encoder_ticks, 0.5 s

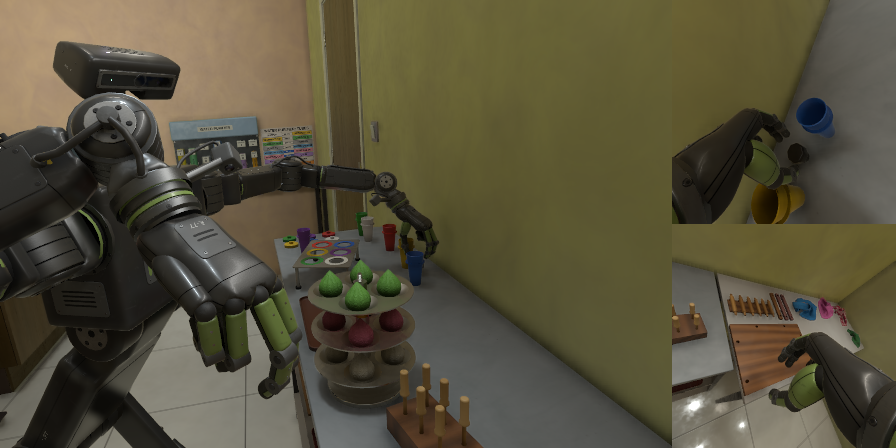R joints 113 78 -85 121 76 -93 59, 421 -362 272, 0 1 -100, 94 -34 0, 43, tips 15 17 125, 24 76 125, 6 76 125, -10 40 66, -22 39 59. L joints 88 74 -99 65 117 -49 -40, 524 537 70, 0 0 -100, -94 34 0, 46, tips 15 -16 124, 24 -78 125, 7 -78 126, -10 -41 66, -22 -39 60. Torso joints 412. Base. Camera 582 -655 479, -23 94 -25, 97 23 -7
3339,2939,1081,3425,2913,985,2724,43,15,17,125,24,76,125,6,76,125,-10,40,66,-22,39,59,3052,2887,923,2782,3382,1487,1595,46,15,-16,124,24,-78,125,7,-78,126,-10,-41,66,-22,-39,60,412,0,0,2048

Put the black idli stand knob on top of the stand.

3339,2938,1081,3425,2913,985,2724,44,15,18,125,24,76,125,6,75,125,-10,40,66,-21,39,59,3020,2886,922,2788,3387,1526,1593,47,15,-16,124,24,-78,125,7,-78,126,-10,-41,66,-21,-39,60,412,0,0,2048
